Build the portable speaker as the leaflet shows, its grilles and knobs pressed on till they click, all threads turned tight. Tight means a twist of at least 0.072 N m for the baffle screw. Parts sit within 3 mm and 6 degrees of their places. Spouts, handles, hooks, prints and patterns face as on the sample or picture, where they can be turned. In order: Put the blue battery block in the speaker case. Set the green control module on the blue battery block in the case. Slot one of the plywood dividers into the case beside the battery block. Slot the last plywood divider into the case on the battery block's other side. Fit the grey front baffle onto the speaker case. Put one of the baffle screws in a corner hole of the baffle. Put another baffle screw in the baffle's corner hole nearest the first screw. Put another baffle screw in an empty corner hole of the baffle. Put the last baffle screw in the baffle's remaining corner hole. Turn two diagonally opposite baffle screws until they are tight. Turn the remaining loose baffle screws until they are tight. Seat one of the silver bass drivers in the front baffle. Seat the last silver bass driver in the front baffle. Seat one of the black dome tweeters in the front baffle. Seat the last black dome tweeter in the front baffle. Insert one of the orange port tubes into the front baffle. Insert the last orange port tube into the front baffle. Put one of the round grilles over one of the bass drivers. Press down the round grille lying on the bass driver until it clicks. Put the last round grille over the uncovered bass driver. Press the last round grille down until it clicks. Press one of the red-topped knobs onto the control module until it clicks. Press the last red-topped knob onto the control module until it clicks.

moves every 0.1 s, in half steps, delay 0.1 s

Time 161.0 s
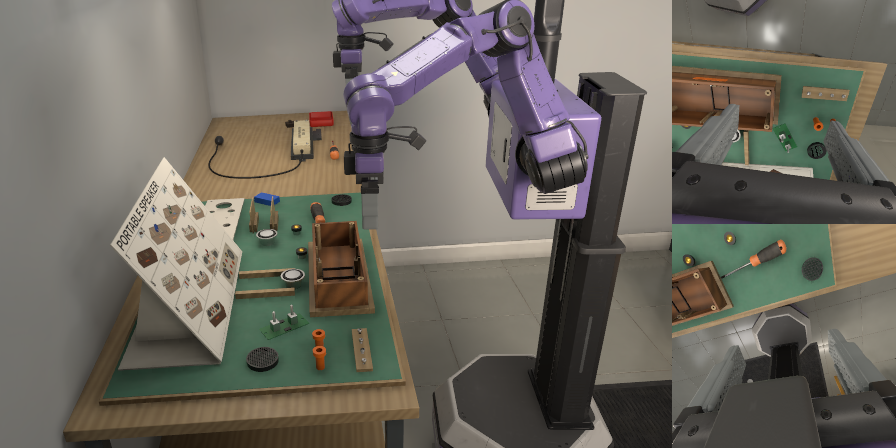C526 R508600622500600500505500600094e577552670 L512623503500600500495500400094e580548548

hold
B502500504
B508500516
B517500533
R496502496 L498502496 B525501549
B531502562
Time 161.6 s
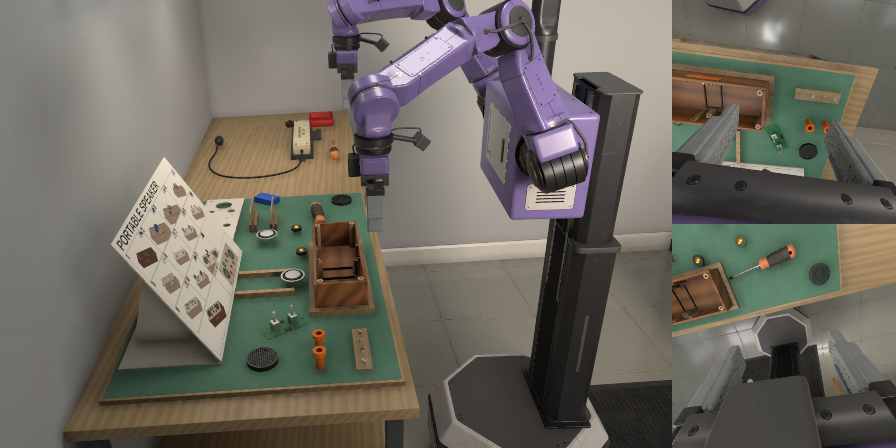C526 R501600613499600500498500600094e565552666 L514623495500600500502500400094e578548545

R493502492 L498504494 B536502571
B538503574
B538503574
B536502571
B533502562
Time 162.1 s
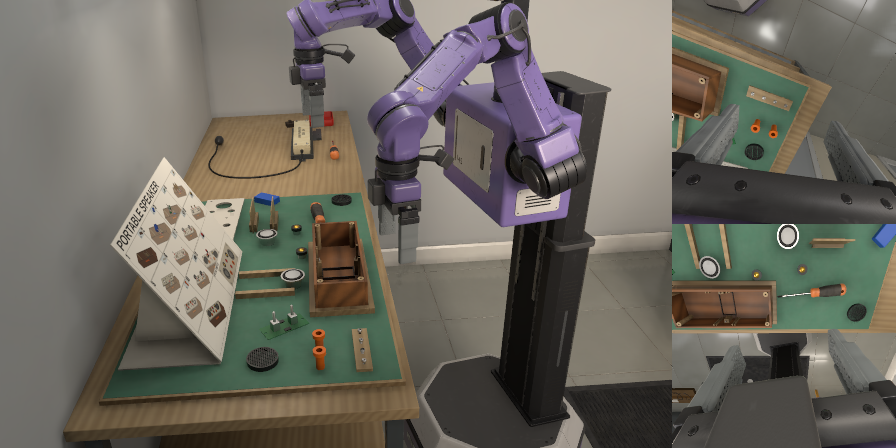C526 R481600578500600500472500596094e530552646 L524623467500600500528500404094e573547532

R502500502 B527501552
B519501539
R504498504 B511501521
R505496508 L502496506
L500496506
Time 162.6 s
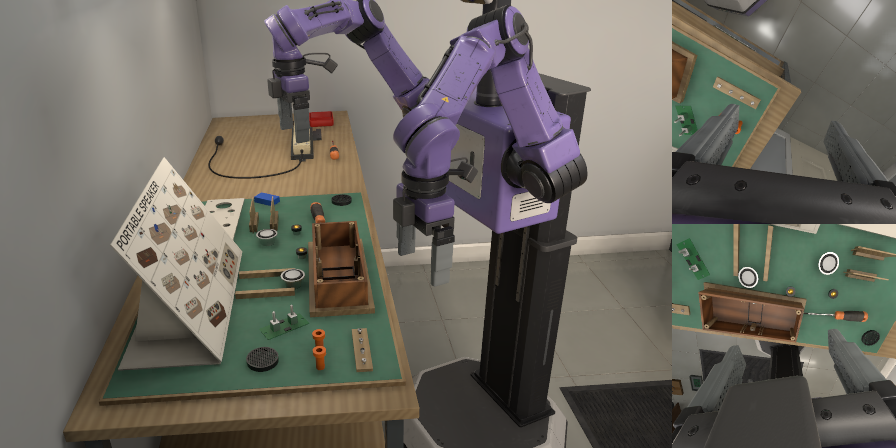C526 R475600560500600500461500592094e516552634 L531624455500600500539500408094e572547526

hold
hold
hold
hold
hold
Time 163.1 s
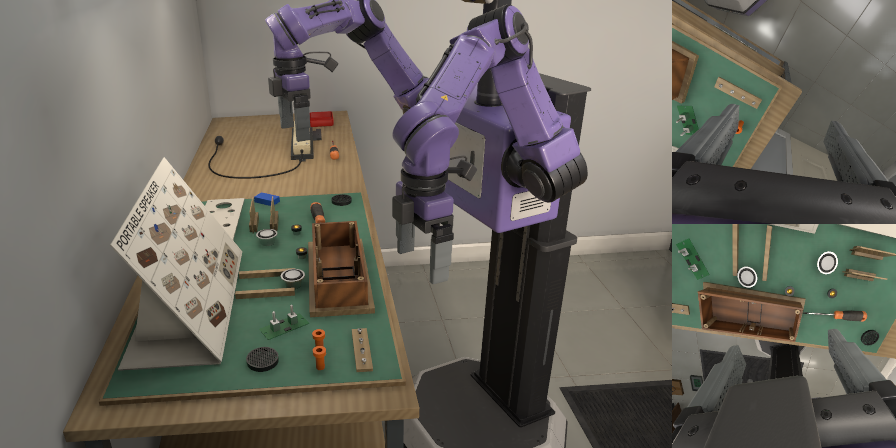C526 R475600561500600500461500592094e516552634 L530623456500600500539500408094e572548526

hold
R495500516500504500500 L485498511500510500500 B500500500
R488504533500510500500 L464500523500522500500
R477518564500520500500 L431512543500544500500
R467538593500528500500 L402530563500562500478e487506491
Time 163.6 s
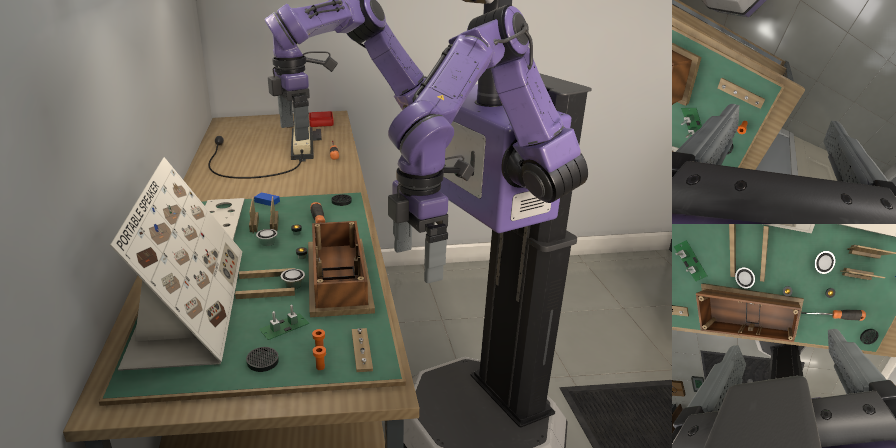C526 R474601565500600500465500594094e516552637 L526624458500600500530500405094e571548526

R459558619500536500500 L380550581500578500500e477512482
R454574634500540500462e498520602 L366564588500586500500e471516466
R452584638500542500500e498528604 L362574590500588500500e455526465
R452590640500542500500e498534602 L360582591500588502500
R454594638500542498500e499536594 L362588590500588502500e433548463
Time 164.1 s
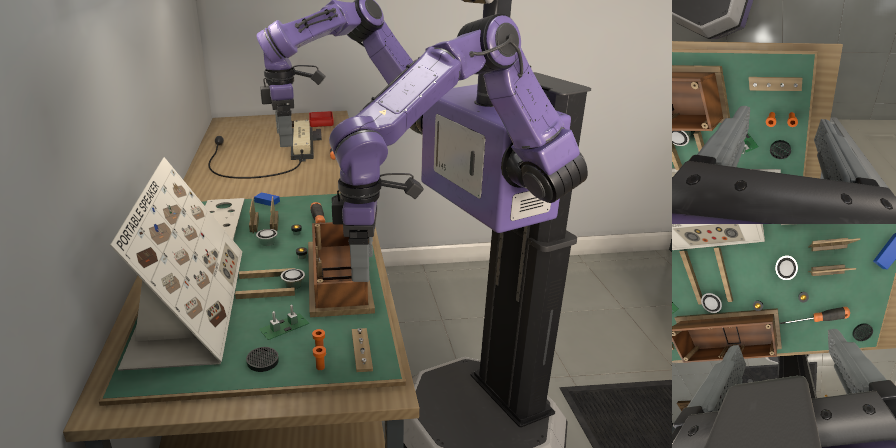C526 R465614589500600499490500600094e516556656 L502635474501600500476500403072e565552521

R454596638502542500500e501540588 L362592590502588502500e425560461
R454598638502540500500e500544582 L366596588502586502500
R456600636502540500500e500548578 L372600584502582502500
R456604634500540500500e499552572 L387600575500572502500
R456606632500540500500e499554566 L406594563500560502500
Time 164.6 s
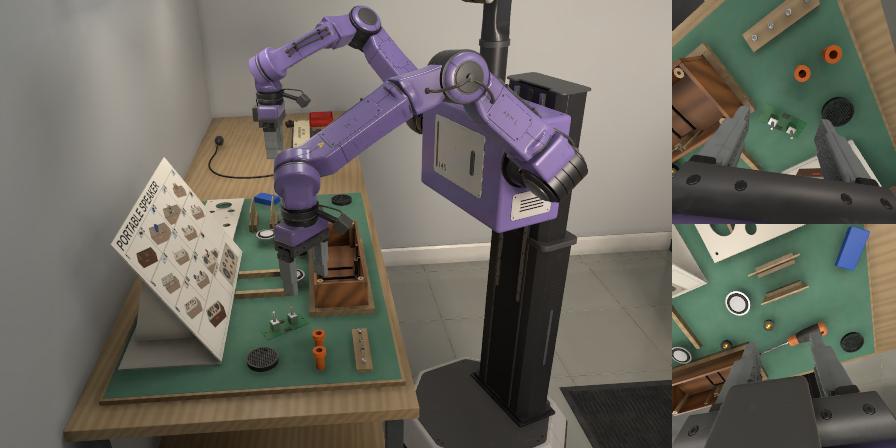C526 R456633615500600500518500598056e516564673 L477653490501600500428501430072e549566515

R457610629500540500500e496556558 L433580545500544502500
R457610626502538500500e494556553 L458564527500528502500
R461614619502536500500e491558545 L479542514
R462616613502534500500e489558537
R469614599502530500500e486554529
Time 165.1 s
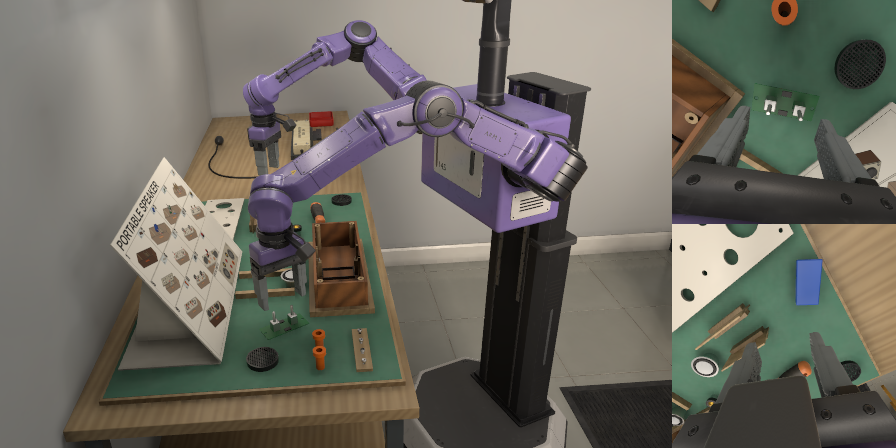C526 R447655639501600499542500591056e515575683 L468665496501600500416501446072e542576515

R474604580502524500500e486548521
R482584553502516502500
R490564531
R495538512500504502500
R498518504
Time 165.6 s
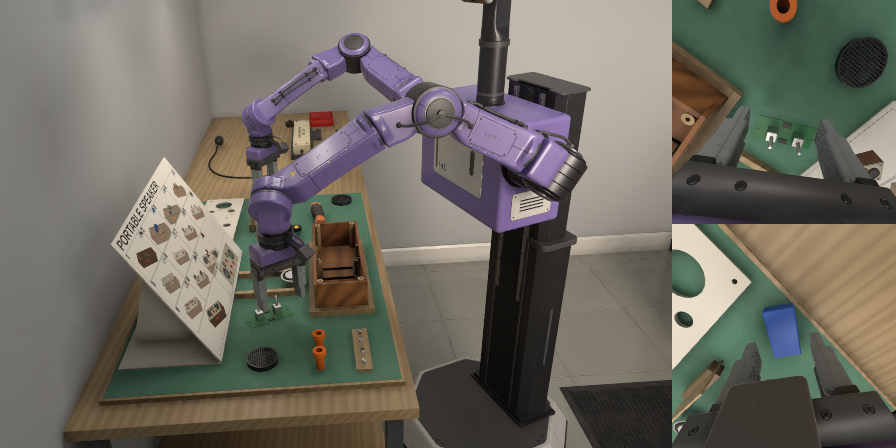C526 R443672650500600500552500586056e512583685 L467666496500600500416500446072e542577515

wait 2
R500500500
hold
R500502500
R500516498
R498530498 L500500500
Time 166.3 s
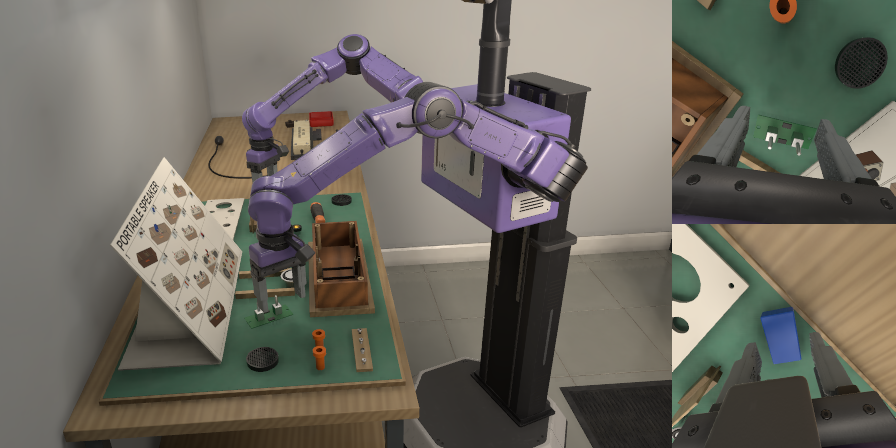C526 R443673650500600500552500586056e511583685 L467665496500600500416500446072e542577515

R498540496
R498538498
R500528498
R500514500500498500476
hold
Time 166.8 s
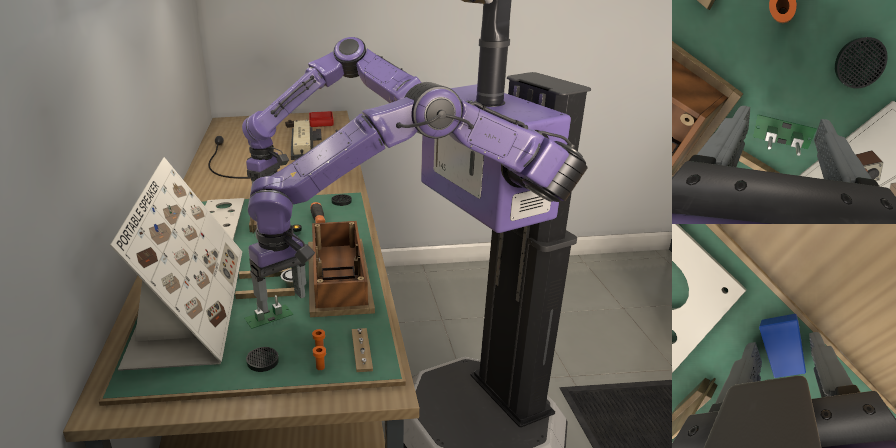C526 R443679650500600500552500586056e509585684 L467666496500600500416500446072e542577515

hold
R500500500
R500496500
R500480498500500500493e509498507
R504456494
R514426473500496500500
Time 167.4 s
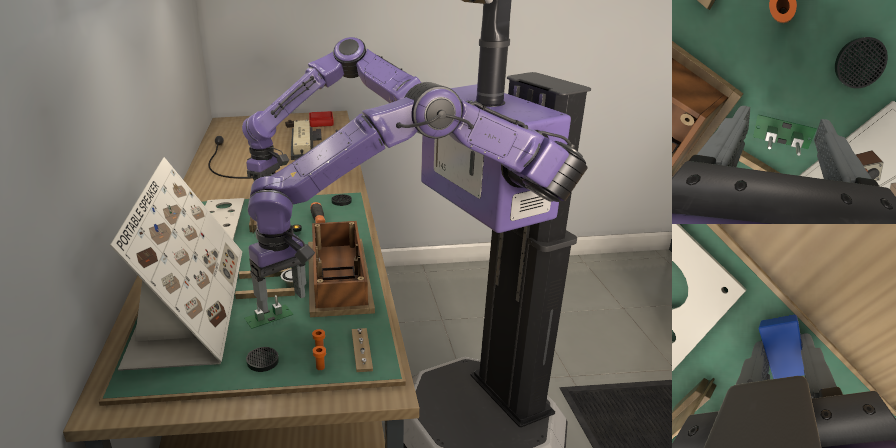C526 R443677650500600500551500586037e510585685 L467666496500600500416500446072e542577515

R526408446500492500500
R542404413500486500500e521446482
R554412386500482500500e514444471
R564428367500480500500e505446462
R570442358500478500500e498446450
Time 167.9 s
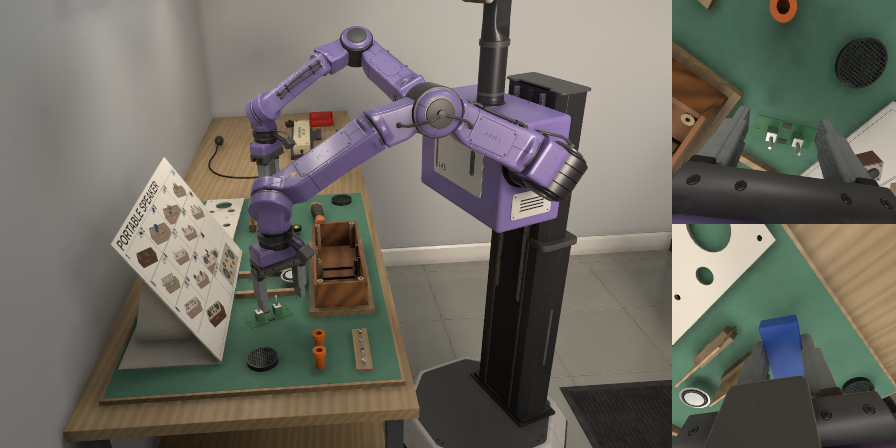C526 R450660634500600500544500590037e513575681 L467666496500600500416500446072e542577515

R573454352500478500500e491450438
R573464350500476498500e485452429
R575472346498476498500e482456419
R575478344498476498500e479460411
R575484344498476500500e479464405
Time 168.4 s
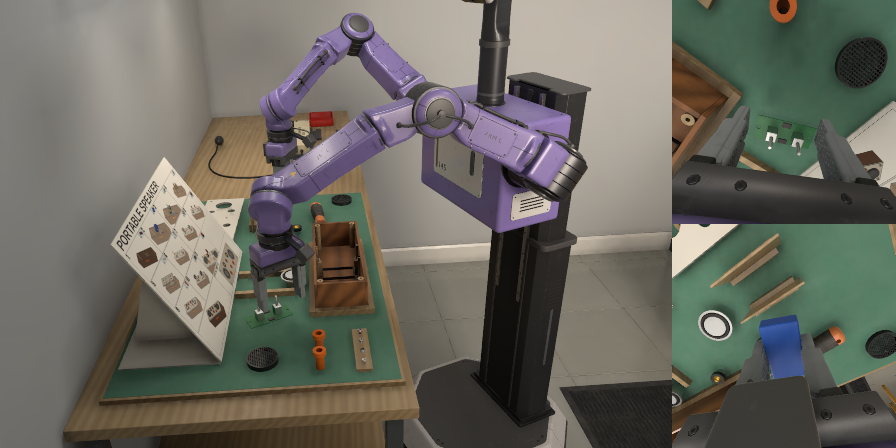C526 R464653606500600500530500596037e511565667 L467666496500600500416500446072e542577515

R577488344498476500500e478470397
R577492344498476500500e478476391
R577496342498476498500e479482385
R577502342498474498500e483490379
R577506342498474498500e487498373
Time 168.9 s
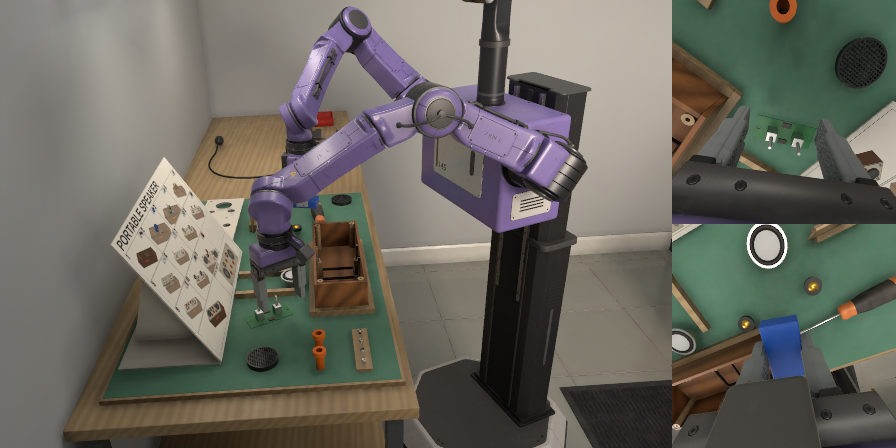C526 R479651576500600501514499599037e507560646 L467665496500600500416500446072e542577515

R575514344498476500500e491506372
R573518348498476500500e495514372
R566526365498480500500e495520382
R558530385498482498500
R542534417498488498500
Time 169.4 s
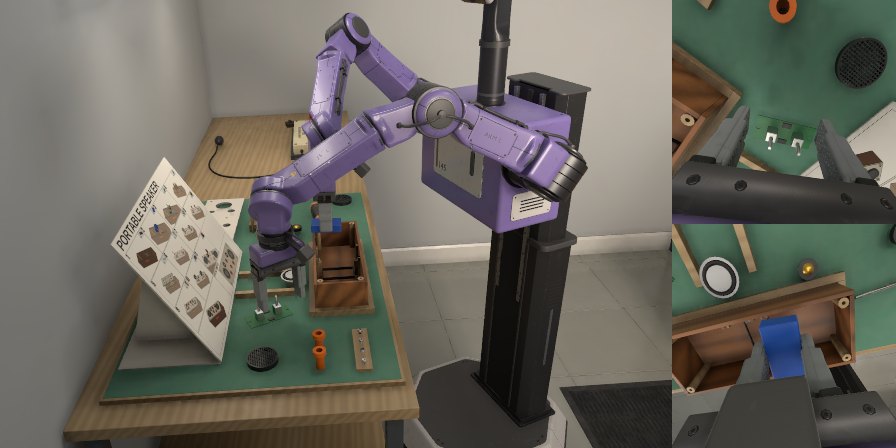C526 R492655549500600501499499600037e506562622 L467665496500600500416500446072e542577515

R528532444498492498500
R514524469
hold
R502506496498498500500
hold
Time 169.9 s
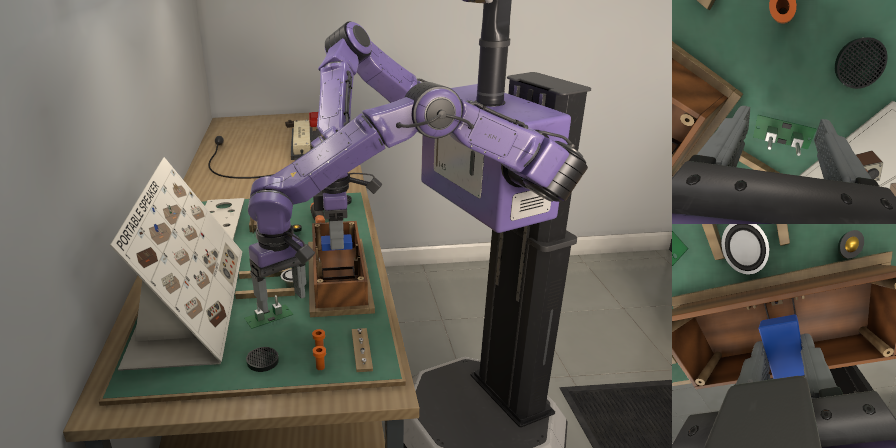C526 R495659542500600500495500600037e506565615 L467666496500600500416500446072e542576515

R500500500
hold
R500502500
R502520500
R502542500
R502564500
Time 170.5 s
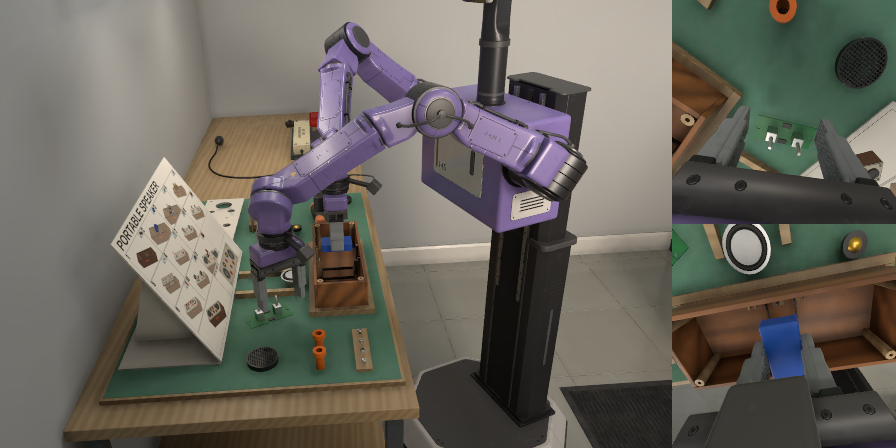C526 R495662542500600500495500600037e506565615 L467665496500600500416500446072e542576515

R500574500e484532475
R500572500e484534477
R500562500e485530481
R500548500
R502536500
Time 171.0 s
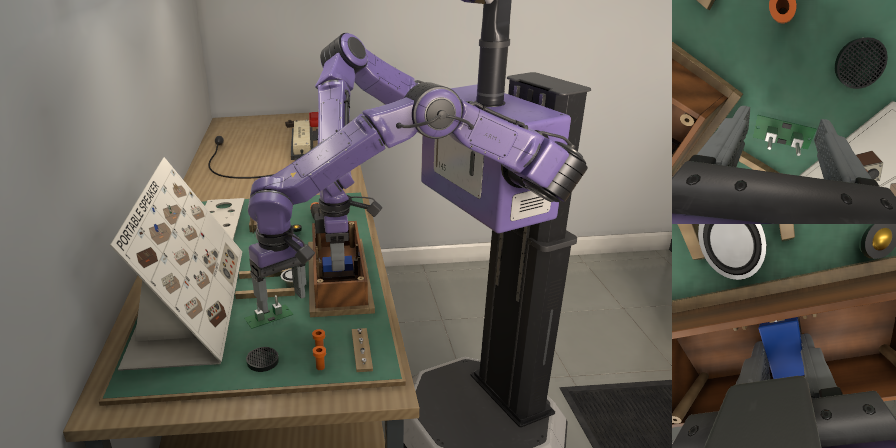C526 R495675542500600500495500600037e503571610 L467665496500600500416500446072e542577515

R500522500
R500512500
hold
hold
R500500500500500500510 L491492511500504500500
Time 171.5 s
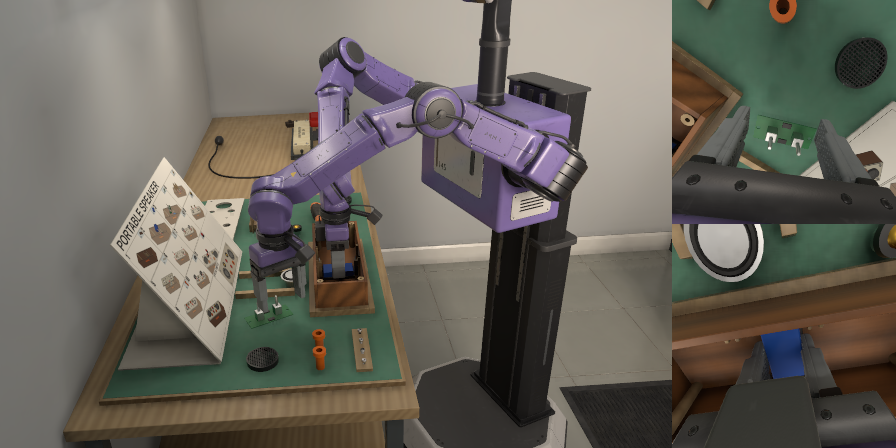C526 R495677542500600500495500600037e503572609 L467666496500600500416500446072e542576515

R500500500500500500509 L478484524500506500500e496510498
L463484541500510500500e488524497
R500496502 L454492550500510500500
R500478502 L457504545500510500500
R498452504500496500500 L466514535
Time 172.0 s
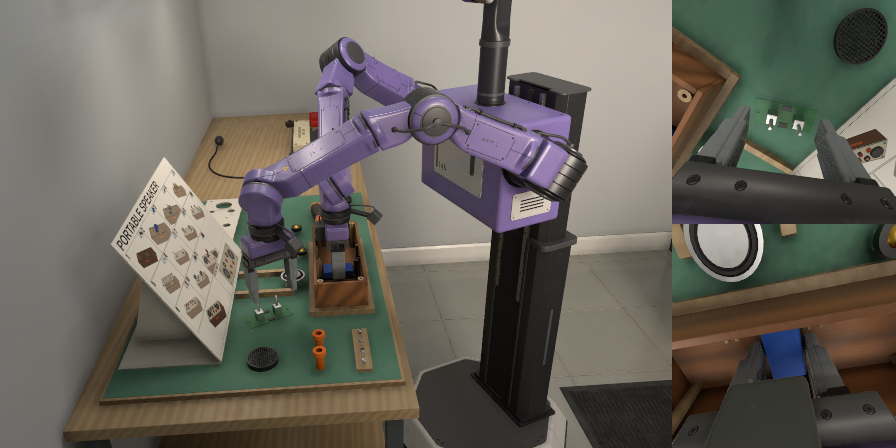C526 R495677542500600500495500600046e503572610 L461664503501600500413501451072e539581515

R488418521500486500500 L479514520
R475394544500472500500e500462580 L491508511500502502500
R454392578500452500500e487470617
R436402607500434500478e478488642
R421424630500418500500e473508656
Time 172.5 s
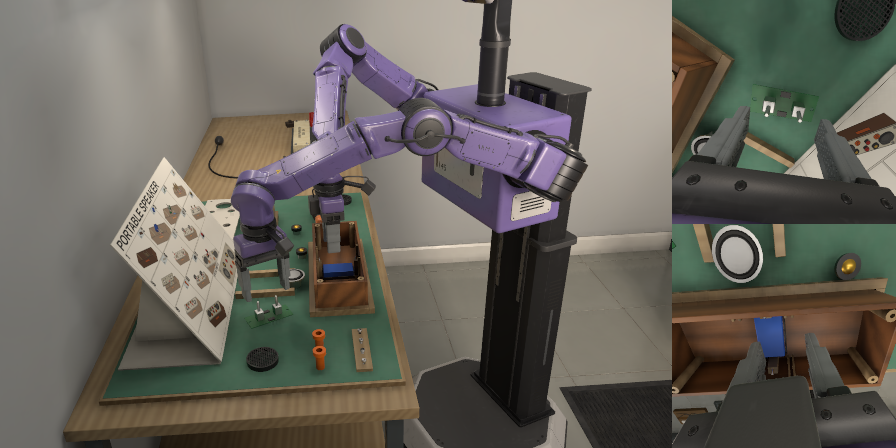C526 R490659551500600499475501597037e502566625 L459665505500600500412500453072e538584516

R412444643502410500500e476528660
R409464649502406500500e480544658
R407478653502404500500e487558653
R407490655502402500500e495568645
R407500655502402500500e504574634
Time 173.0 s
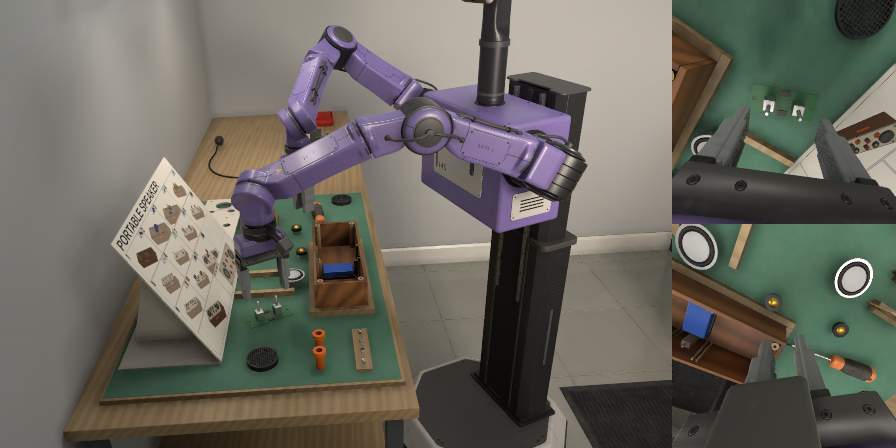C526 R472651579500600499424501565024e498574656 L459665505500600500412500453072e538584516

R407512655502402502500e511578620
R409524651502406502500e516580605
R418536636502416502500e516574585
R430542615502428500500e513564563
R452546584502448500500
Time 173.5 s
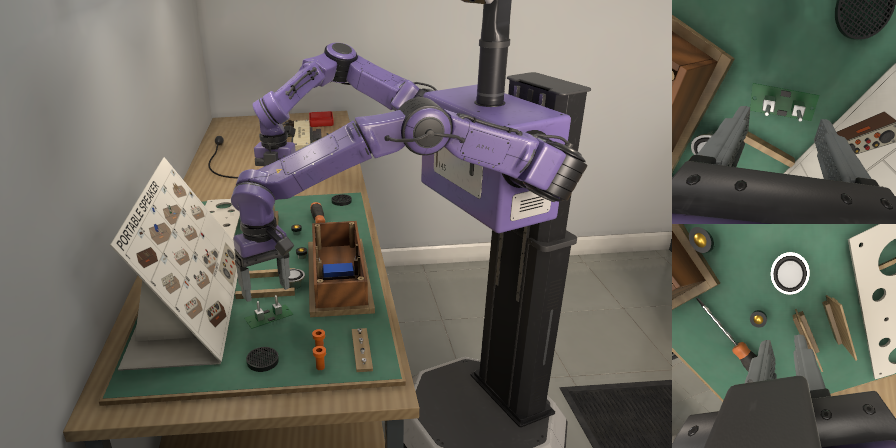C526 R456655606500600499401501511024e501588676 L459665505500600500412500453072e538584516

R468542555502466500500
R484530529
R493518513502492502500
hold
hold
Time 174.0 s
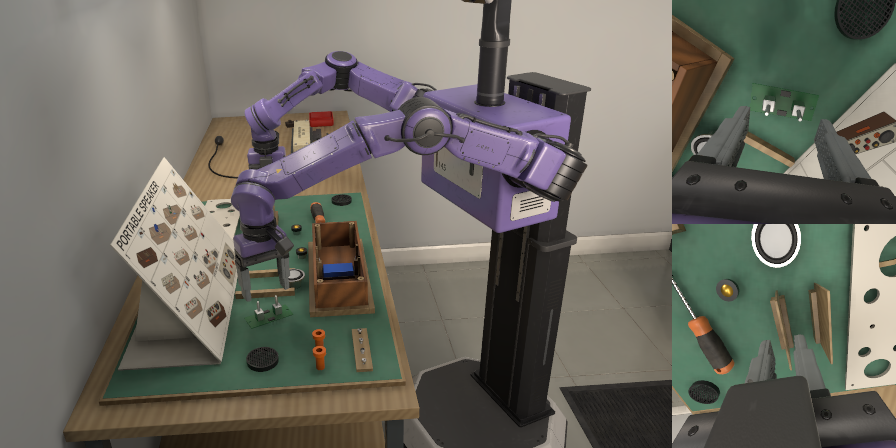C526 R451661612500600500400500495024e501593679 L459665505500600500412500453072e538584516

R500500500500500500500
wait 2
L500518500
L500534498e495516486
L500554498e491526485
L500560498
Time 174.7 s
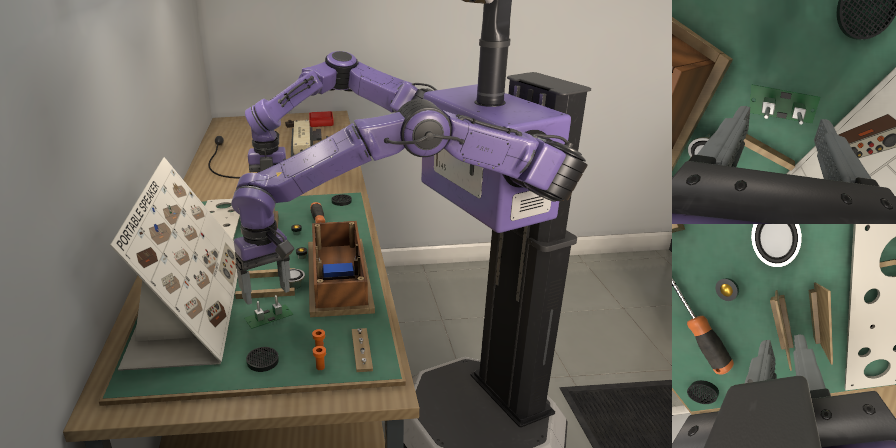C526 R451661613500600500400500495024e501592679 L459669505500600500412500453072e537586514

L500556500
L502548500
L502530500
L500516500498500500477
L500506500
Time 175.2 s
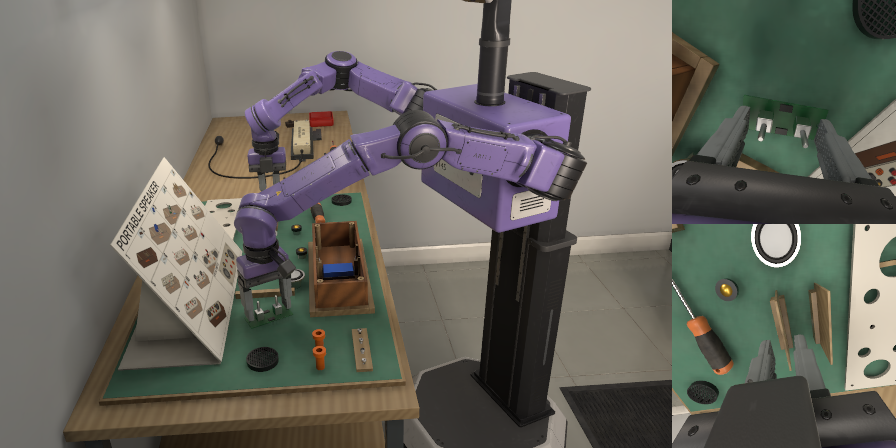C526 R451661612500600500400500495024e501592679 L459678505500600500412500453057e536590514

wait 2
L500498500
L500482500500502500492
L502456504
L513420515500506500500
L530394530500510500500
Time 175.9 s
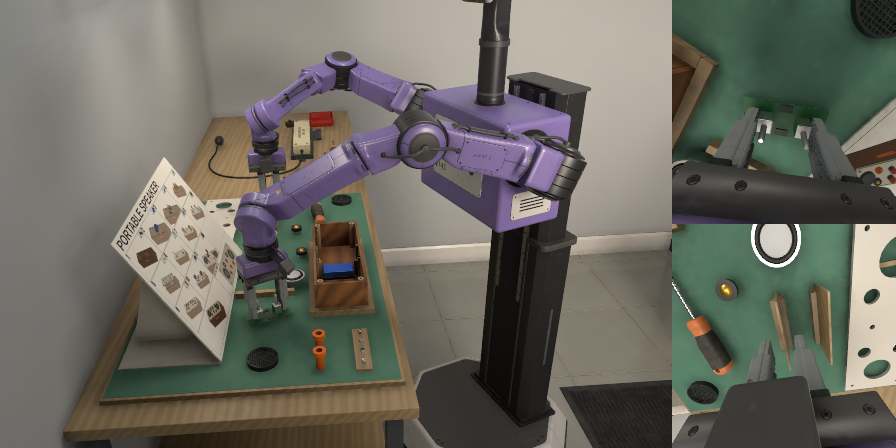C526 R451661612500600500400500495024e501592679 L459675505500600499412500453055e537587514

L556388554500518500500e555388514
L580396576500526500500e571378517
L600420599502534498500e582382524
L613444612502538498500
L619470618500540498500
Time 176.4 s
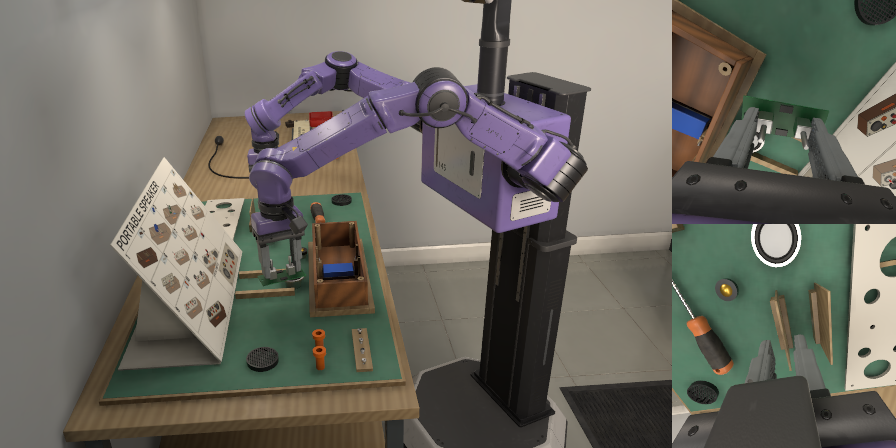C526 R451661612501600500400501495024e501593679 L471656517499600499406499466055e550565519

L619492616500540498500e572428523
L608510604500538498500e557450514
L593522589502532498500
L567530565502524498500
L545532543500516498500
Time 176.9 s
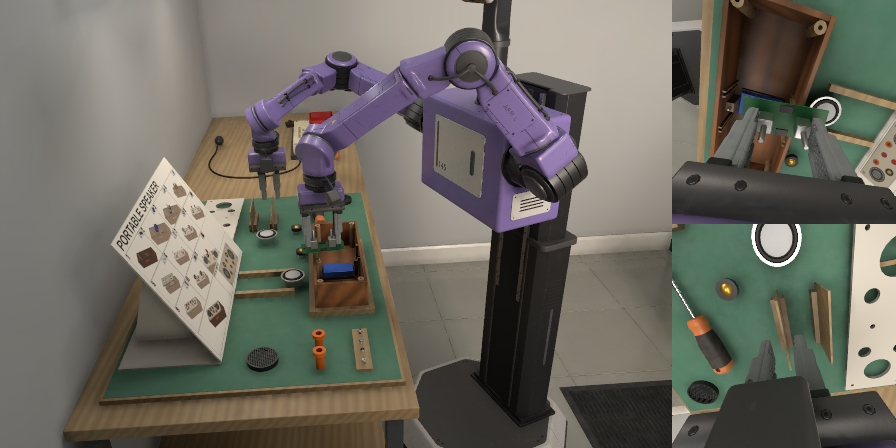C526 R451661613500600500400500495024e501593679 L491655538499600499401499490055e560555523

L526524524
L511514511500504500500
hold
hold
hold
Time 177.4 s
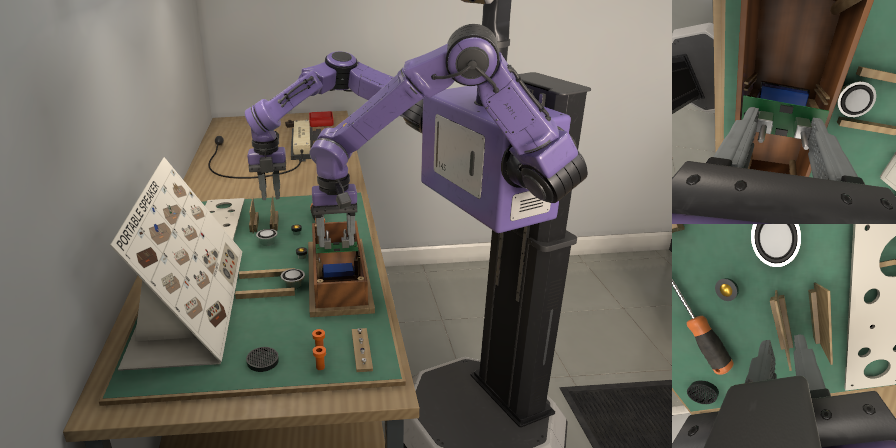C526 R451661612500600500400500495024e501593679 L495659542500600500400500495055e561555524

hold
L502504500
L502508498
L502514498
L502516498
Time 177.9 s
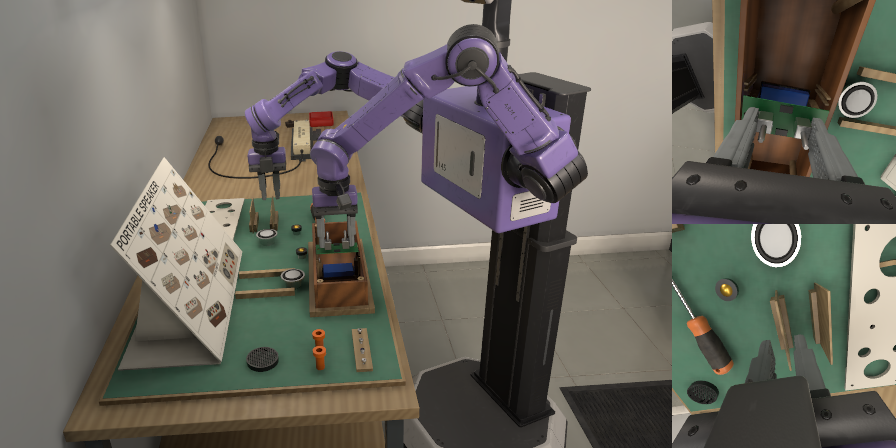C526 R451661612500600500400500495024e501593679 L495660542500600500400500495055e560555524

L502516500
L500516500
L500516500
L500516500e489508491
L500514500e489508485
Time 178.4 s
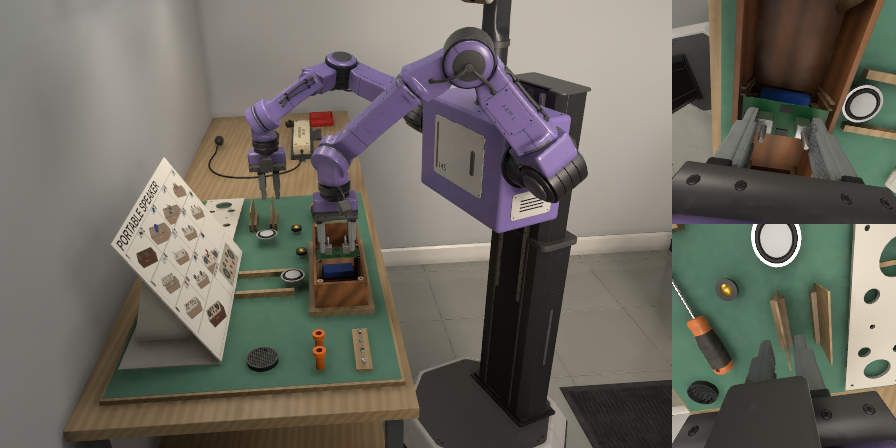C526 R451661612500600500400500495024e501593679 L495663542500600500400500495055e559556524

L500514500e489508483
L500516500
L500516500
L500516500
L502514500
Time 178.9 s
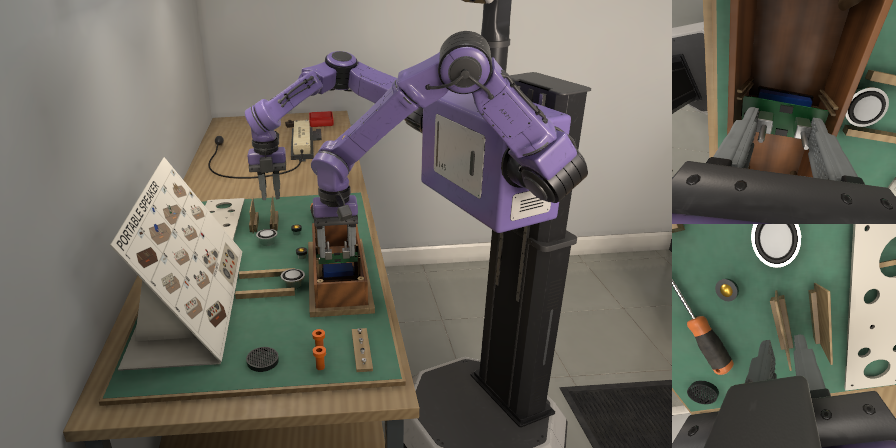C526 R451661612500600500400500495024e501592679 L495667542500600500400500495055e557558522

L502510500
hold
L500500500
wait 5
R500520500498500498500 L500500500500500500510
R500540500498500496500 L500500500500500500506
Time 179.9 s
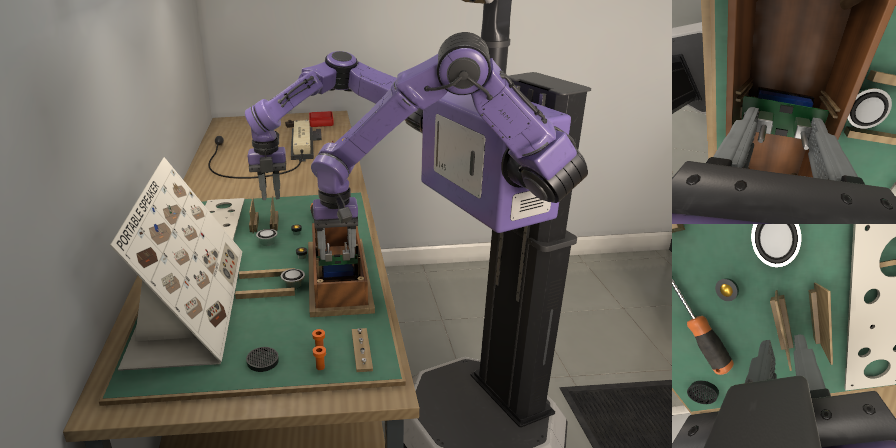C526 R451661612500600500400500495024e501593679 L495667542500600500400500495055e556558522

R502554500
R502554498 L500496500
R502538498 L500476500
R502520498498500500476 L502452498
L503430492
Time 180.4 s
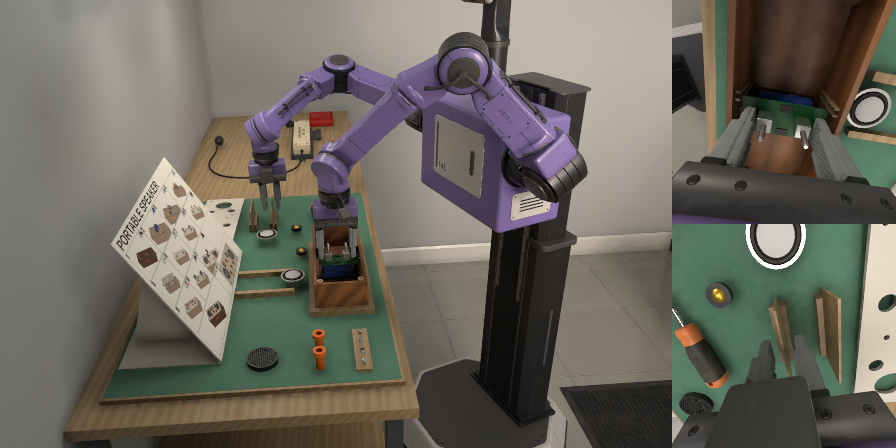C526 R451670612502600499400502495024e500595678 L495665542500600500400500495061e558557522

L505416480
L506410445
L509408405
L512416369
R500496500 L517424346
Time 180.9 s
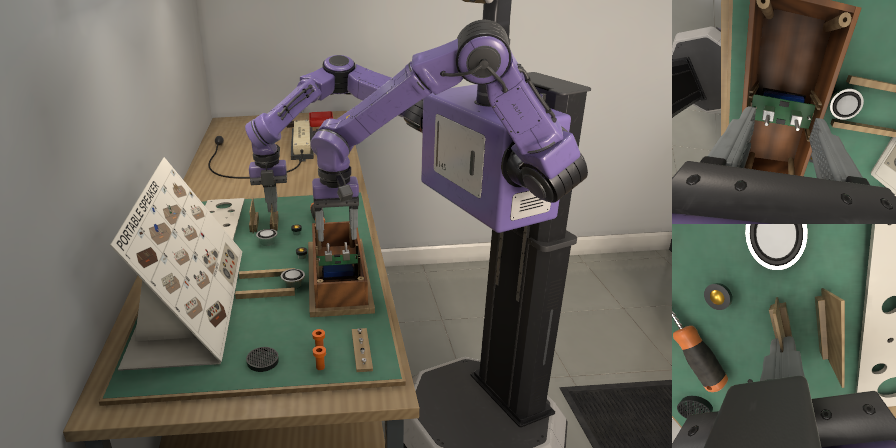C526 R452670612502600498400502495002e500595678 L496649533500600500400500495061e567551513

R498478500 L520434334
R500456500500498500500 L519442326
R504426494500494500500 L521452324
R511404481500486502500e508472497 L519460324
R531392452500466502500e503464486 L520472336
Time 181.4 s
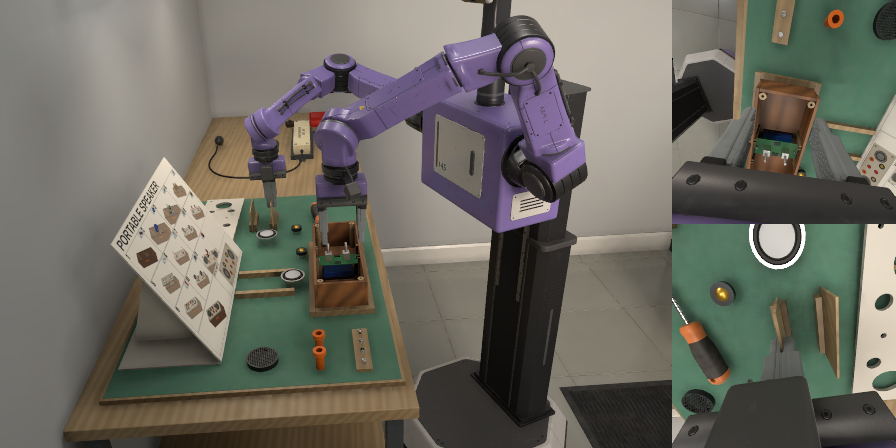C526 R452663612502600498400502494002e501592679 L500637502499600500400500495061e578550497

R552390422500446502500e496456468 L517484356
R572404392500426502500e486452449 L514498391
R587424373500412502500e479454433 L508510423
R594448363500402500500e472460420 L505512456
R600468356500398500500e467470408
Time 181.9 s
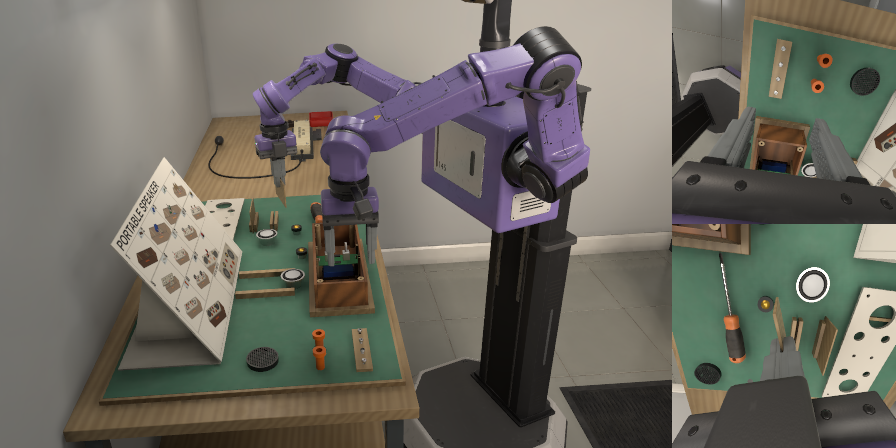C526 R463644595501600499411500455002e499584669 L503635478500600500400500495061e581553488

R602484354500396500500e464478396
R601496352498396502500e464490386
R601510352498396502500
R598520354498398500500
R589534369498408500500
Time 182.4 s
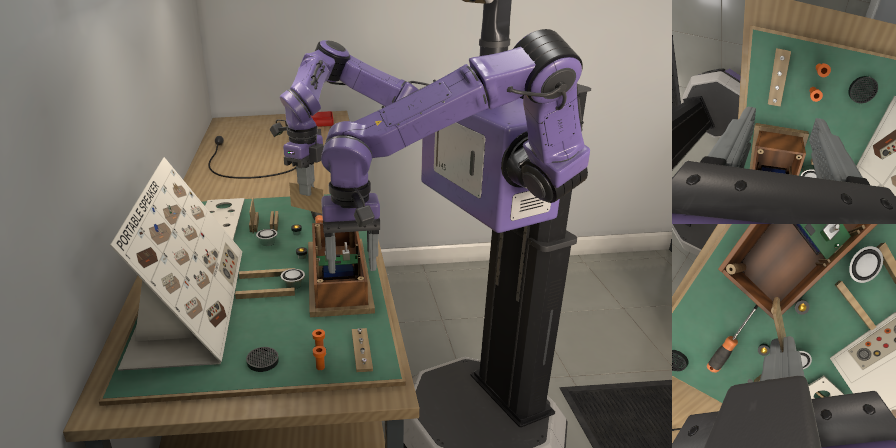C526 R482642567500600500460500408002e492581648 L503636476500600500400500495061e581553488

R574542390498422500500e478530393
R554546422498444500500
R534544449498464500500
R516532475
hold
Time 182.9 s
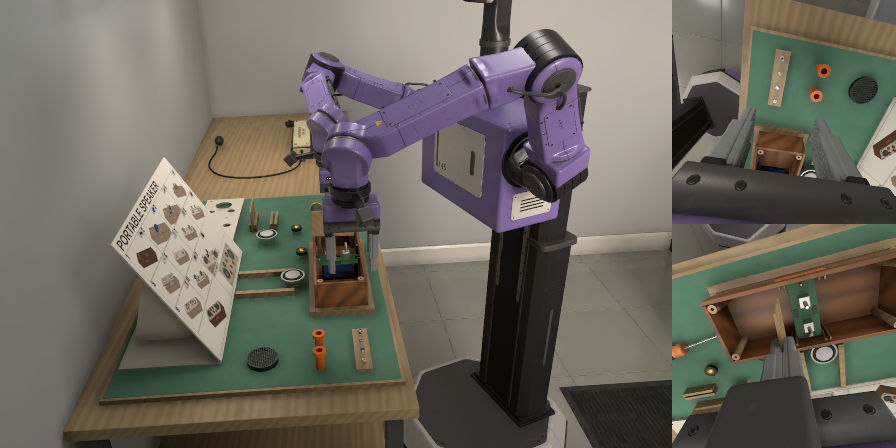C526 R495649549500600500503500400002e489586632 L503636476500600500400500495061e581553488

hold
hold
hold
hold
R502504500
R502510500
